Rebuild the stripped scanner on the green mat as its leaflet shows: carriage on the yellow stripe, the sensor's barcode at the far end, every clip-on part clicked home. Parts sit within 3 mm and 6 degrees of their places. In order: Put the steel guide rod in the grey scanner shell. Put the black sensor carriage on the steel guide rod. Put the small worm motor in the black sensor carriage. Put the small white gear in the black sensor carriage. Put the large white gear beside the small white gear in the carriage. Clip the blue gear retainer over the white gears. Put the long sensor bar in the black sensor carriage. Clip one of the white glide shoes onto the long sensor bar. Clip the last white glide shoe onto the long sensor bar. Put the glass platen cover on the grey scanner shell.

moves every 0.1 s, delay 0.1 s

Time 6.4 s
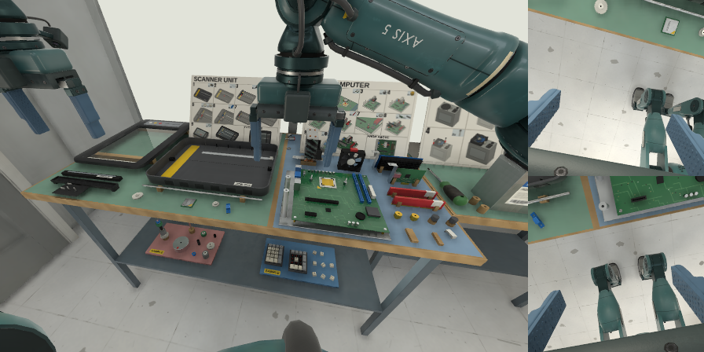C537 R514547325500600500599500486110e579519297 L412539334500600500599500487110e388497264 E509537

hold
R500498500 L500498500
R500491500e500491500 L500491500e500491500
R500483500e500482500 L500483500e500482500
R500476500e500477500 L500476500e500477500
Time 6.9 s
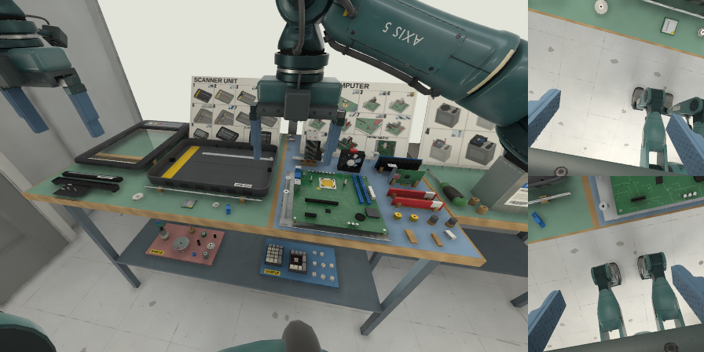C537 R514546325500600500599500486110e579520297 L412539334500600500599500487110e388498264 E509537

R500473500e499475499 L500473500e501476500
R500473500e499476499 L500474500e501476500
R500477500e500478500 L500477500e500478500
R500479500e500479500 L500479500e500478500
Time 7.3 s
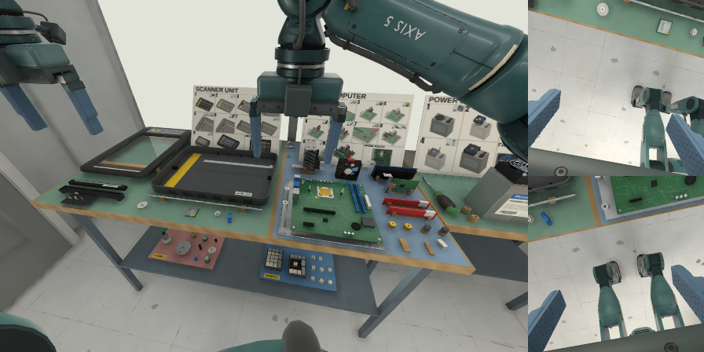C537 R515545325501600500599500486110e579519297 L412538334500600500599500487110e389498264 E509537

R500480500e500478500 L500479500e500478500
R500482500e501480500 L500482500e499480500
R500488500e502485501 L500487500e498484500
R500496500
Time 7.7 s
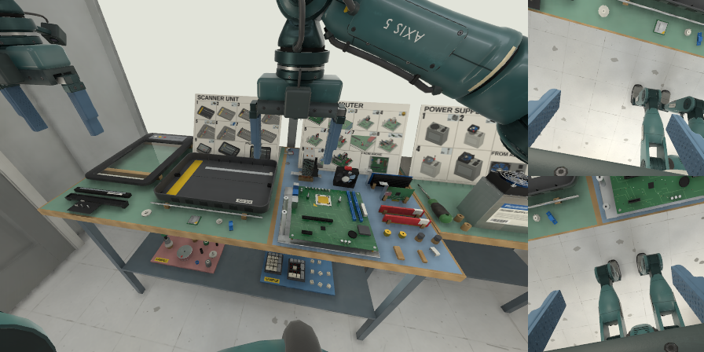C537 R514546325500600500599500486110e579519297 L412538334500600500599500487110e389498264 E509537

L500500500
hold
hold
hold
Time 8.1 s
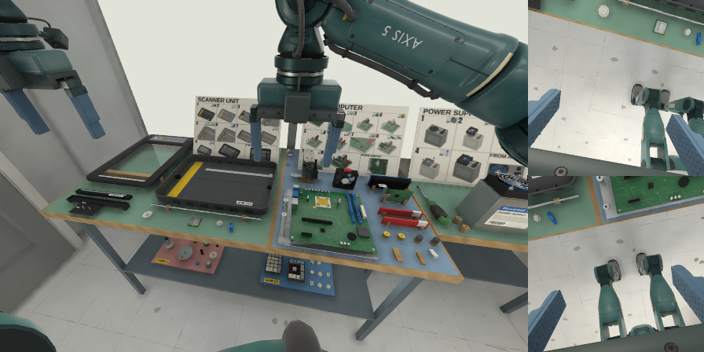C537 R515547325501600500599500486110e579519297 L412539334500600500599500487110e388497264 E509537

hold
B502503499
B506508499
B509513498
B512517497
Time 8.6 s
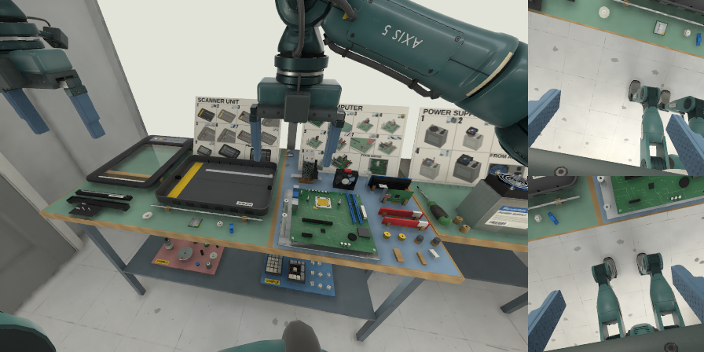C537 R514547325500600500599500486110e579519298 L412539334500600500599500487110e388497264 E509537

B515521496
B519525495
B521528495
B523532494
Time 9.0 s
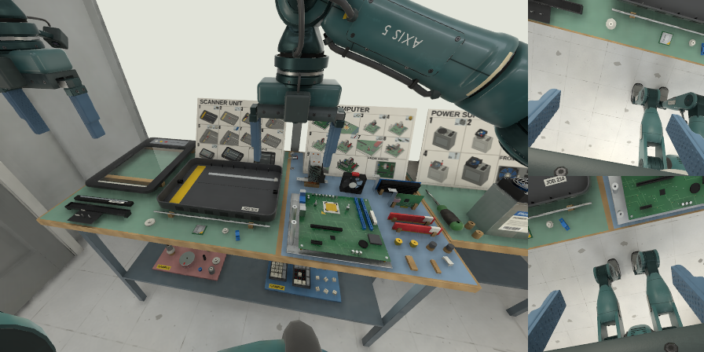C537 R514547325500600500599500486110e578519299 L412539334500600500599500487110e387497266 E509537

B524534494
B526536493
B527537493
B528539493
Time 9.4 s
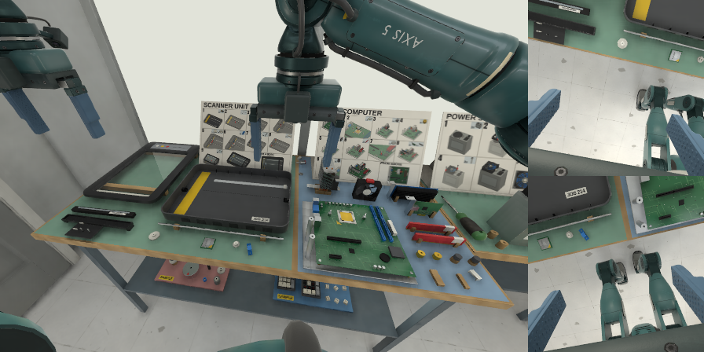C537 R515547325501600500599500486110e580519298 L412539334500600500599500487110e388497264 E509537

B528539493
B528538493
B528537493
B527537493
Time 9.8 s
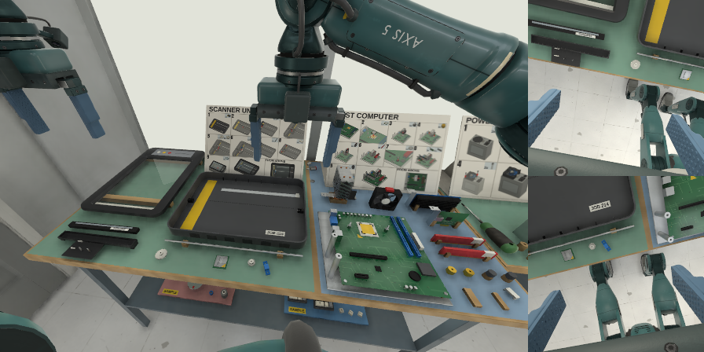C537 R515547325501600500599499486110e580519297 L412539334500600500599500487110e388497264 E509537

B525535494
B523532495
B521529495
B519526495
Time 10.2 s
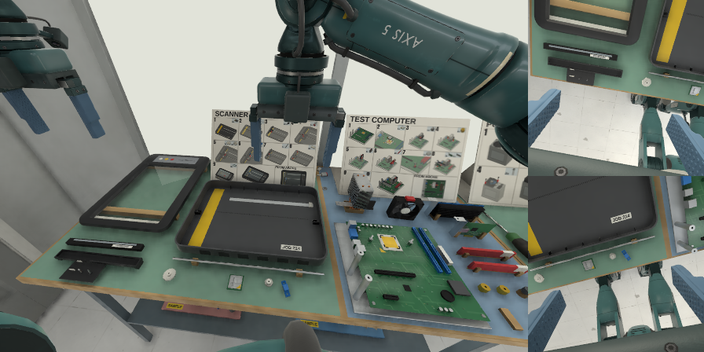C537 R515547325501600500599499486110e578519299 L412539334500600500599500487110e387497266 E509537

B516522496
B514519496
B510514497
B507510498
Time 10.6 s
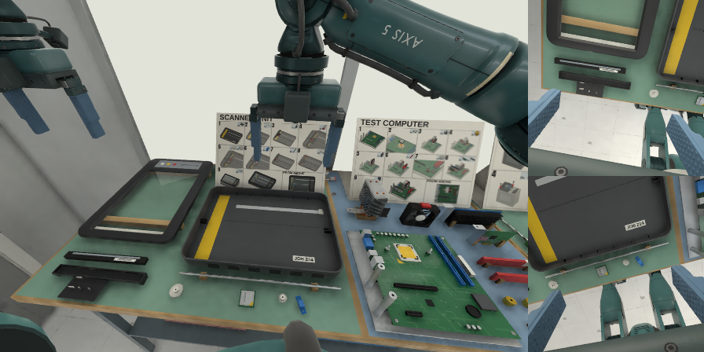C537 R515547325501600500599499486110e580519297 L412539334500600500599500487110e388497264 E509537

hold
hold
hold
hold
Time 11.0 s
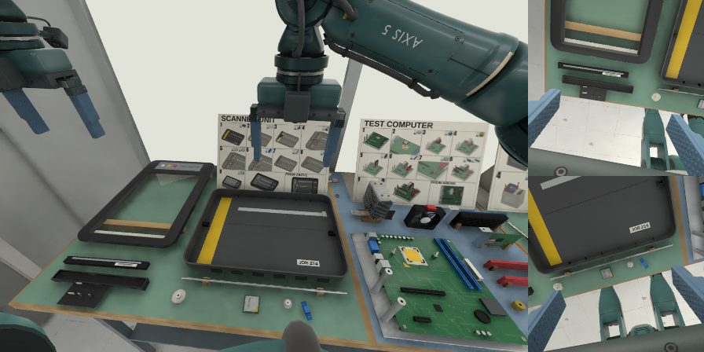C537 R515547325501600500599499486110e580519297 L412539334500600500599500487110e388497264 E509537

hold
hold
hold
E501503
E507518
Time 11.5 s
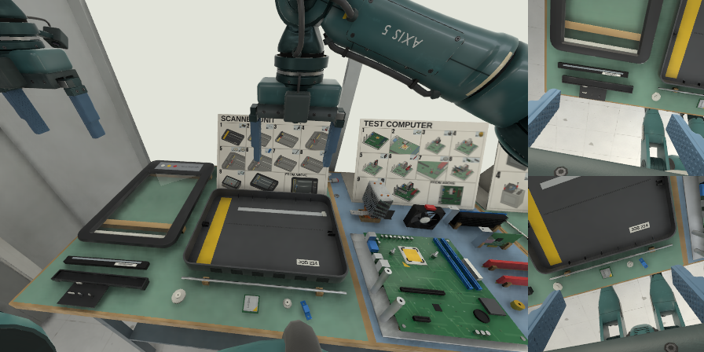C537 R514547325501600500599500486110e579519297 L412539334500600500599500487110e388497264 E509537

E515540
E521555
E519550
hold
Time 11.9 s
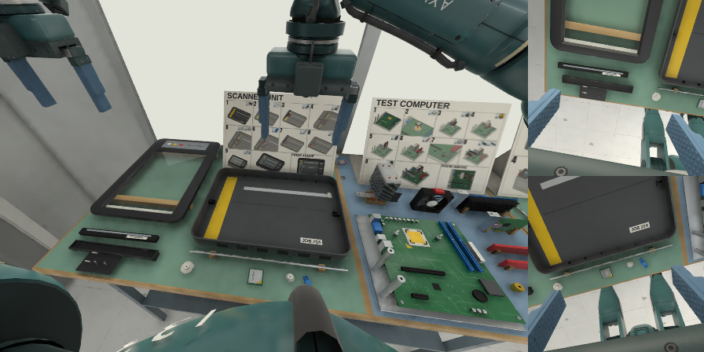C544 R519544325501600500598500481110e583516295 L417537339500600500598500482110e390495271 E511544

hold
hold
hold
hold
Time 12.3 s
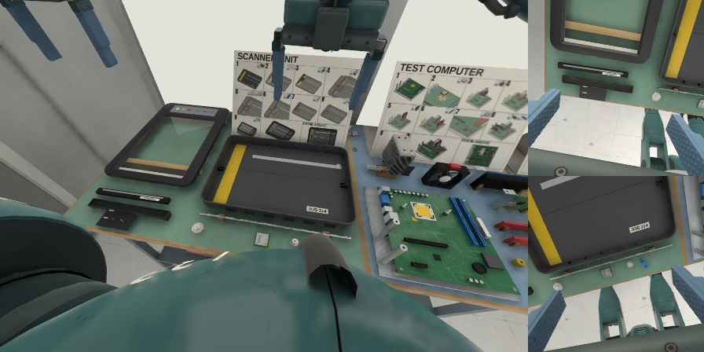C550 R523542326501600500597500477110e585514293 L422535344500600500597500477110e392492277 E514550

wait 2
R497510497500506500460e503498498
R495521494500514500460e504495497
R492533491500522500460e506493495
R490541489500528500460e505499498
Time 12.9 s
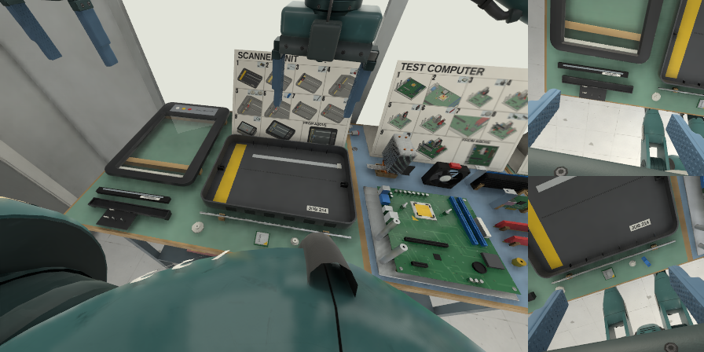C550 R522546325501600500595499468100e586513292 L422535344500600500597500477110e392492277 E514550

R489547488500532500460e503508502
R488549488500534501460e501513504
R488550487500533501460e498518506
R488549487500533500460e496523508
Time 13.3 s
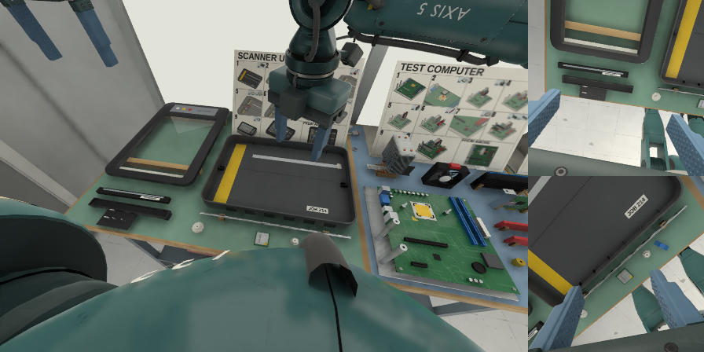C550 R517568319501600500567500426060e587517293 L422535344500600500597500477110e392493277 E514550

R488549486499534500460
R487550487500534501468
R488549487500534501500
R489548487500533500500
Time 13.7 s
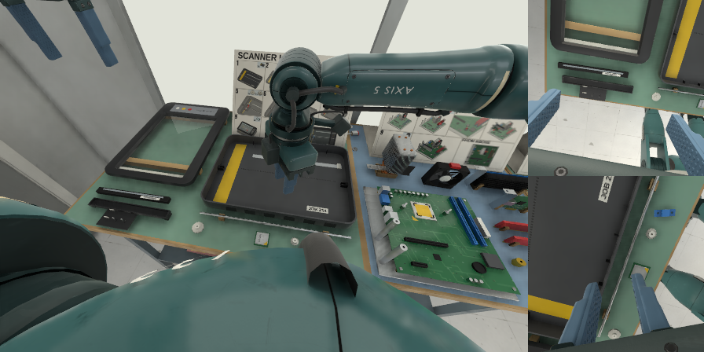C550 R513587314501600500531500405028e585524295 L422535344500600500597500477110e392492277 E514550

R490546489500530500500
R491542491500525500500
R495532495500515500500
R498524497
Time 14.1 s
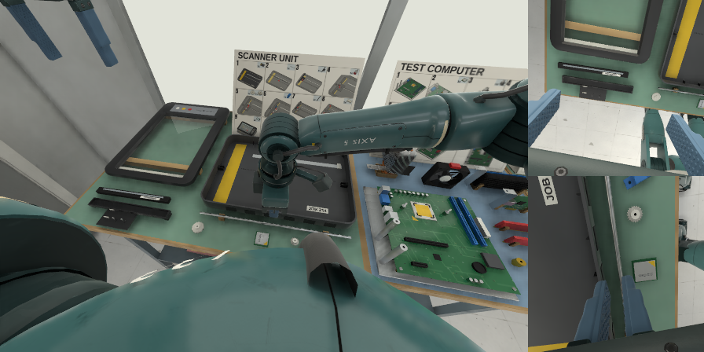C550 R508608309501600500485500401014e580535298 L422535344500600500597500477110e392493277 E514550

R500512499
hold
hold
hold
hold
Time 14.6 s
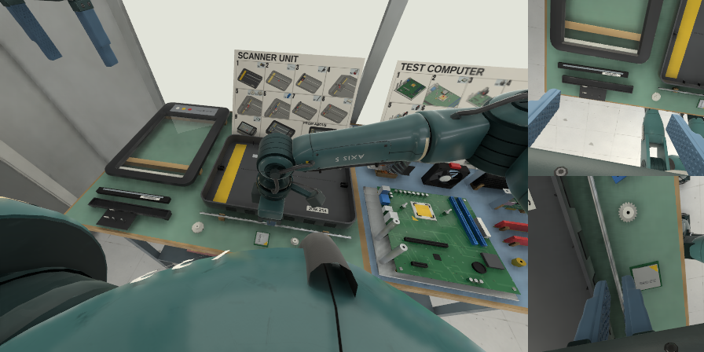C550 R508612309501600500483500401014e579537298 L422535344500600500597500477110e392493277 E514550

R500506501
R500512501
R500516501
R500516500
R500513500
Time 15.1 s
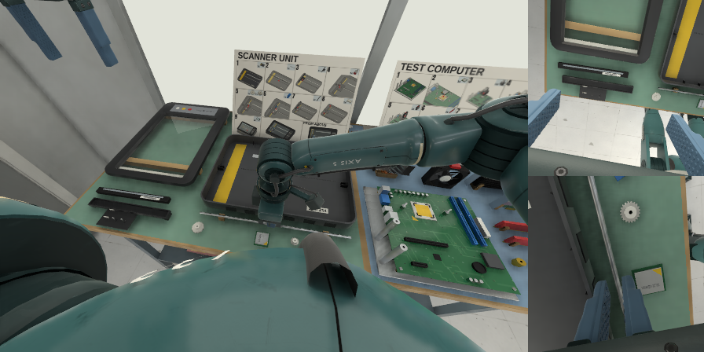C550 R508616309501600500483500401014e579540298 L422535344500600500597500477110e392493277 E514550

R500509500
hold
hold
R500500500
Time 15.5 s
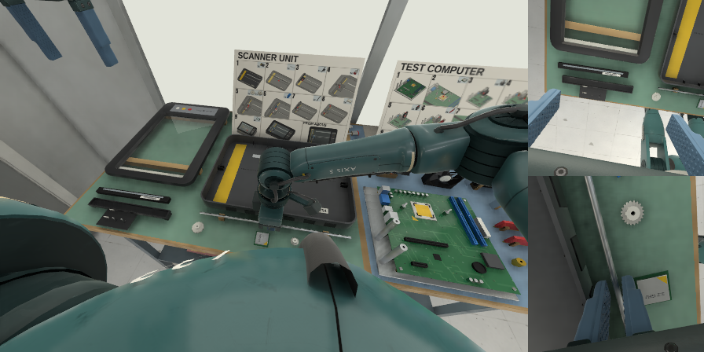C550 R508620309501600500483500401014e578542298 L422535344500600500597500477110e392493277 E514550

R500500500500500500486
hold
hold
hold
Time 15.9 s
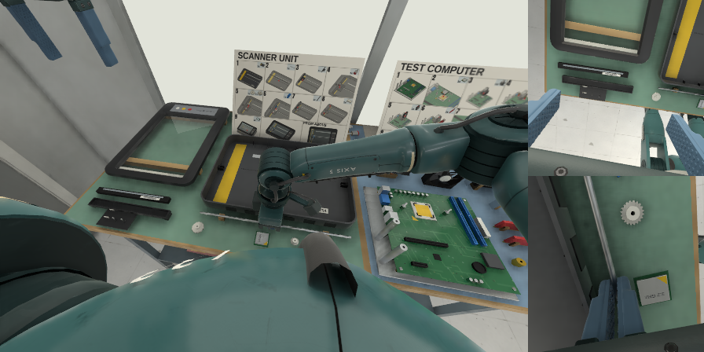C550 R508620309501600500483500401005e578542298 L422535344500600500597500477110e392493277 E514550

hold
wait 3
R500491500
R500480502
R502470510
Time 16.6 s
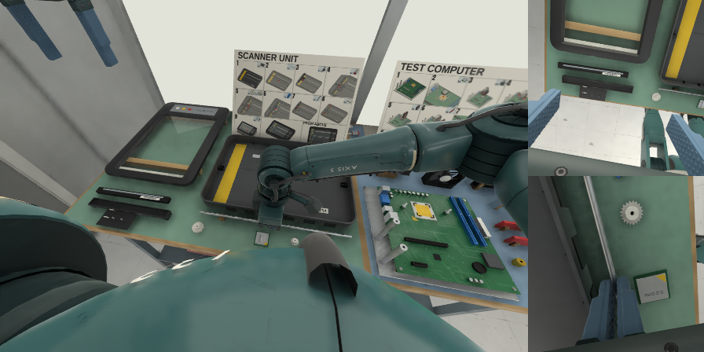C550 R508618309501600500483500401005e579541298 L422535344500600500597500477110e392493277 E514550

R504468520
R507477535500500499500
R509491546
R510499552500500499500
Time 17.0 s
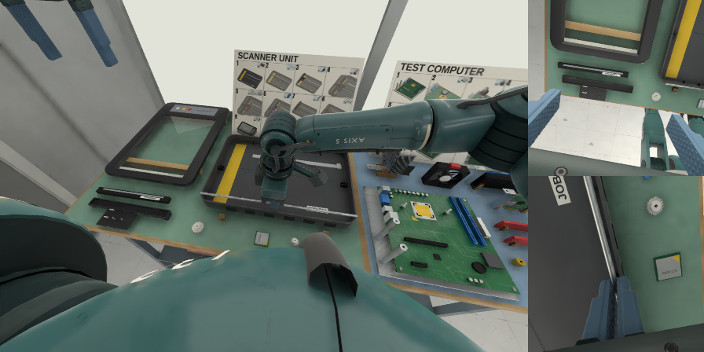C550 R510607320501600500484500401005e580536298 L422535344500600500597500477110e392493277 E514550

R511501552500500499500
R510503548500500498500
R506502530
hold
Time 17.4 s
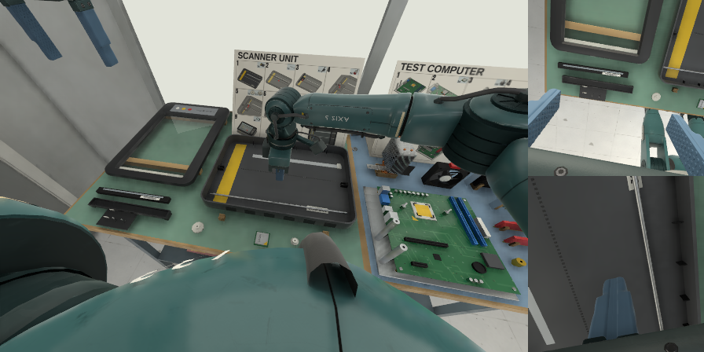C550 R514608340503600498483499401000e574538299 L422535344500600500597500477110e392493277 E514550

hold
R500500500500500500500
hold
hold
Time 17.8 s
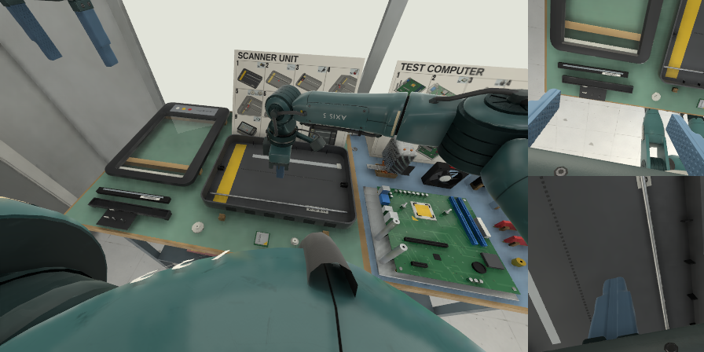C550 R514608341503600498483499401000e573538300 L422535344500600500597500477110e392493277 E514550

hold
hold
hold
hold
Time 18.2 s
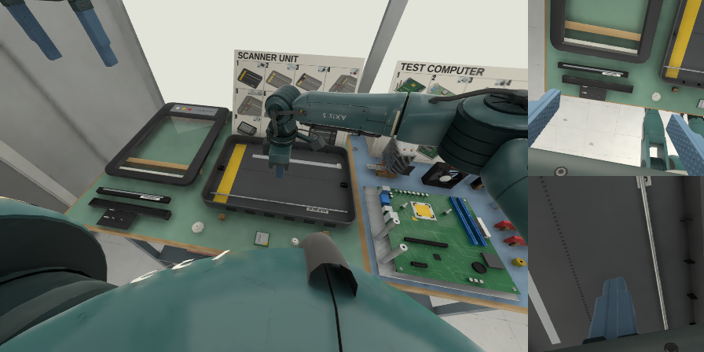C550 R514608341503600498483499401000e573538300 L422535344500600500597500477110e392493277 E514550

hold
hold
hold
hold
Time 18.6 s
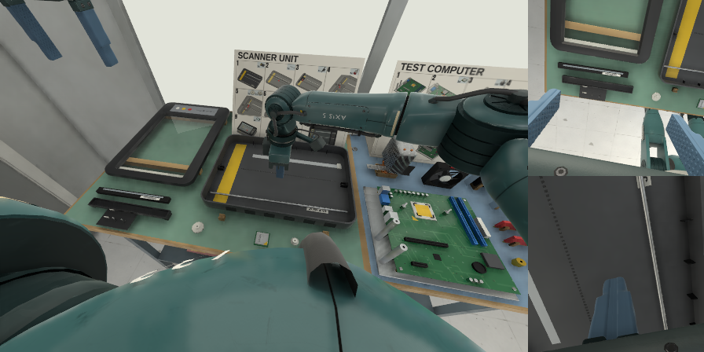C550 R514608341503600498483499401000e573538300 L422535344500600500597500477110e392493277 E514550

hold
hold
R499502493500500500514
R498505486501500501500
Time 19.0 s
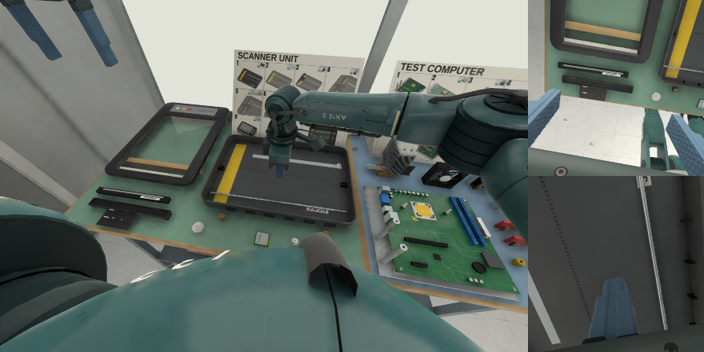C550 R514608341503600498483499401000e573538300 L422535344500600500597500477110e392493277 E514550

R496508478
R495510474501499502500
R495509477
R497507483500500501500
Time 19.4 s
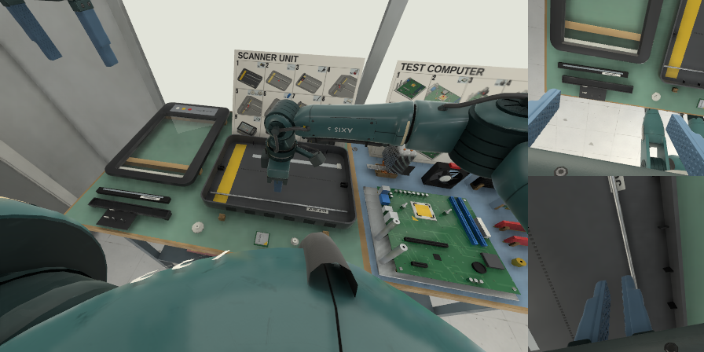C550 R513611332501600500484500401014e577539299 L422535344500600500597500477110e392493277 E514550

R498503492
R500501497
hold
R500500500
R500501500
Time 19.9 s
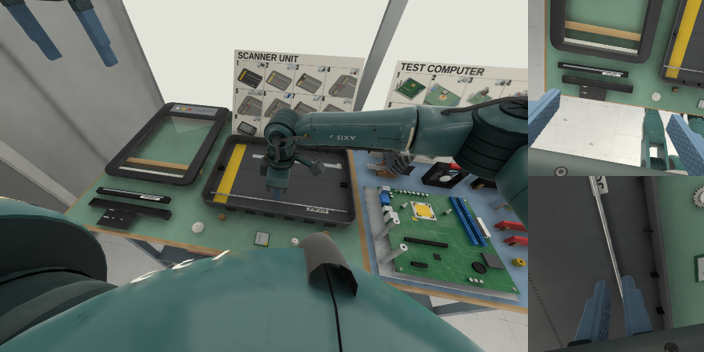C550 R512613329501600500484500401014e578539298 L422535344500600500597500477110e392493277 E514550

R500507500500499500500
R500514499500498500500
R500520499
R500521499
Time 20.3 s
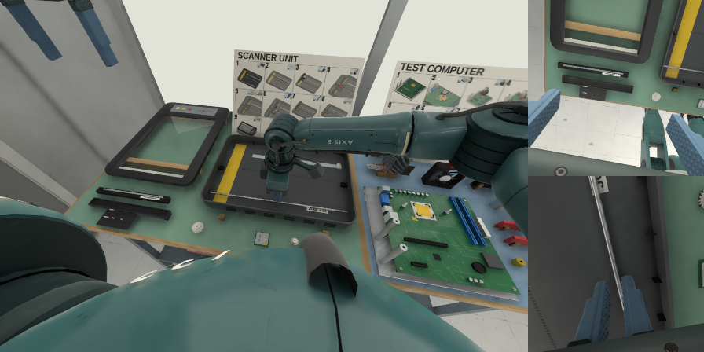C550 R512616328501600500486500401014e578541298 L422535344500600500597500477110e392493277 E514550

R500517500
R500511500
R500505500
hold
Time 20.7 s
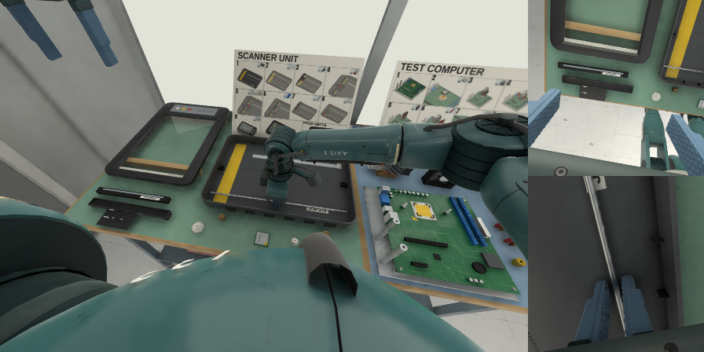C550 R512623328501600500486500401014e577545298 L422535344500600500597500477110e392493277 E514550

R500500500
R500500500500500500486
hold
hold
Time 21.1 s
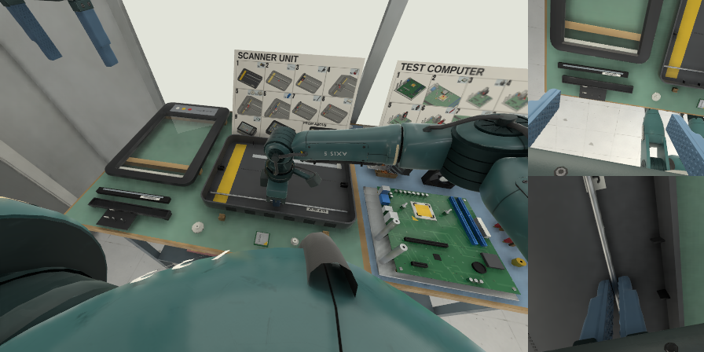C550 R512623328501600500486500401006e577545298 L422535344500600500597500477110e392493277 E514550

hold
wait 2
R500492501
R501485504
R503480515
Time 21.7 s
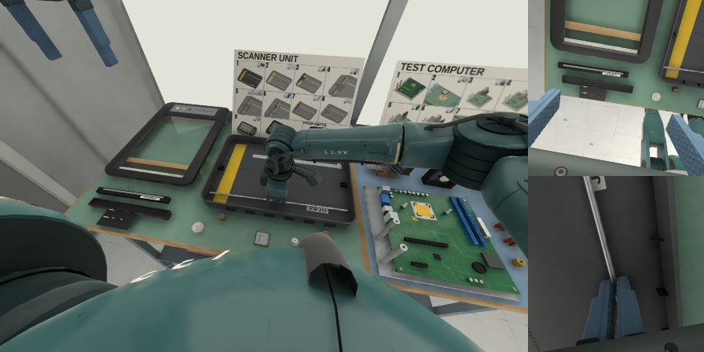C550 R512621329501600500486500401005e577545298 L422535344500600500597500477110e392493277 E514550

R505481526500501499500
R507488537499501498500
R508496541500501498500
R508501538500502498500
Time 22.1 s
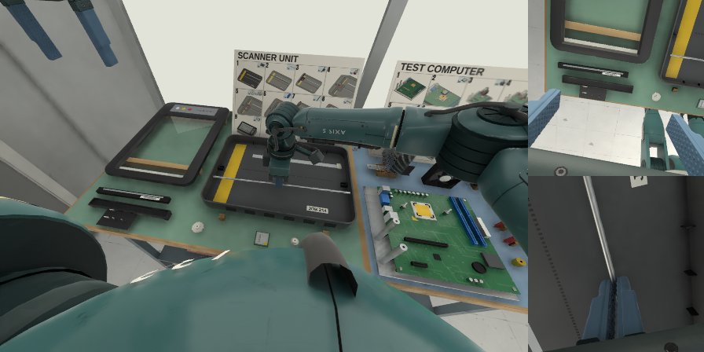C550 R514615341502600499485499401005e574542299 L422535344500600500597500477110e392493277 E514550

R506502531
R504504520
R502505510
hold
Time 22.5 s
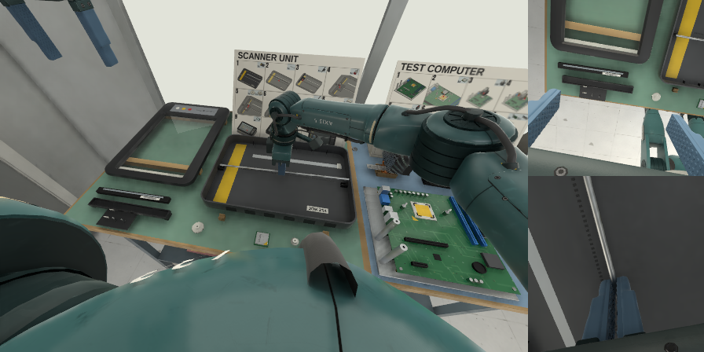C550 R517616352504600499483500401005e566544300 L422535344500600500597500477110e392493277 E514550

R500501501
hold
R500500500
hold
R500504500
R500507500
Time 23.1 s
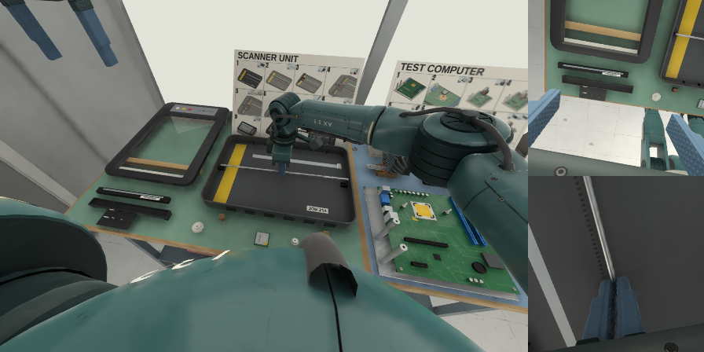C550 R517616352504600499483500401005e566545300 L422535344500600500597500477110e392493277 E514550

R499508500
R498506500
R497504500
R497503501
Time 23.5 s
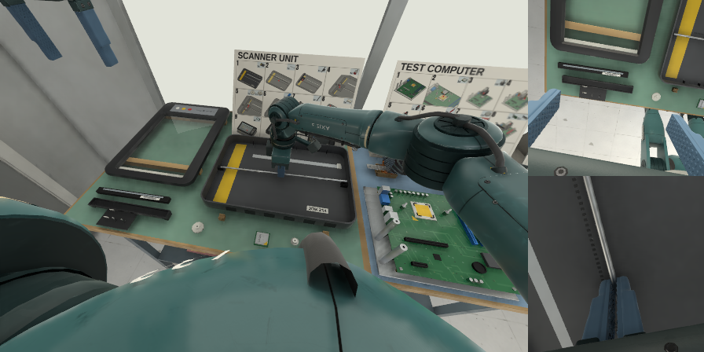C550 R516619352504600499483500401005e565547300 L422535344500600500597500477110e392493277 E514550

R498503501500500501500
R499504500500500502500
R499505499500501502500
R499505500501500502500
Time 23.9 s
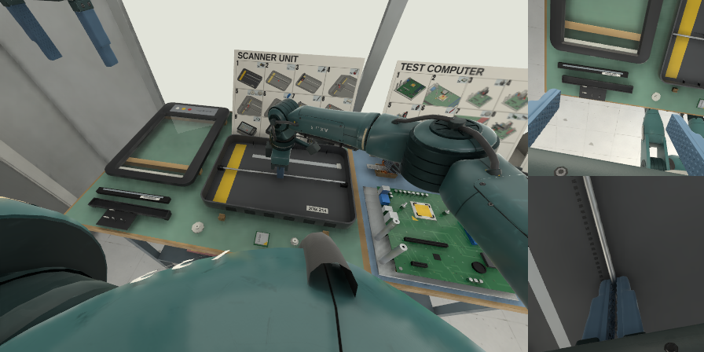C550 R516621353502600499483500401005e564548300 L422535344500600500597500477110e392493277 E514550

hold
R499501500
hold
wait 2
R500500500500500500514
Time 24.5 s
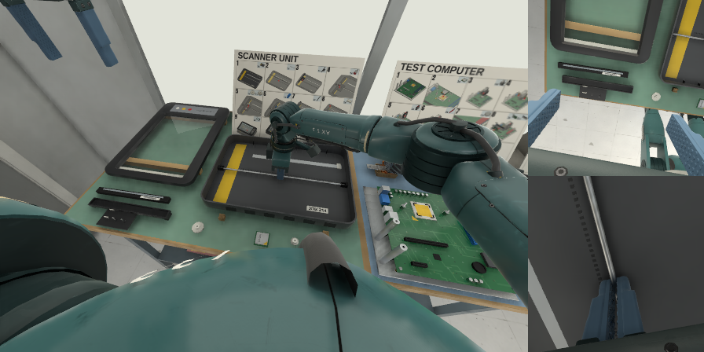C550 R516622353501600500483500401005e565548300 L422535344500600500597500477110e392493277 E514550

R500500500500500500508
hold
hold
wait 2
R500489500 L494510498502506499460
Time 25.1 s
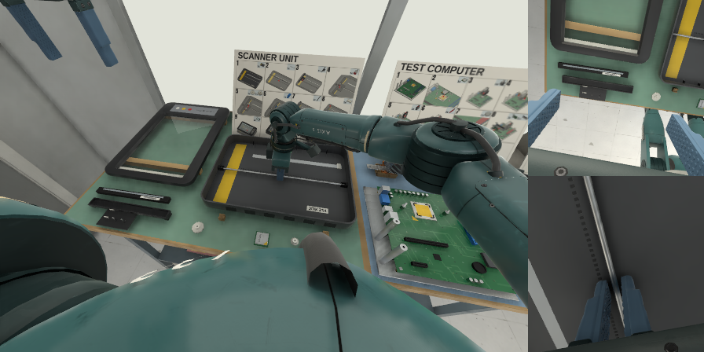C550 R516622353501600500483500401013e565548300 L422535344500600500597500477110e392493277 E514550

R500476500 L487521496505513499460
R499461500 L479534493507519497460
R499453500 L475540492508523496460
R500457501 L478537493507522496460
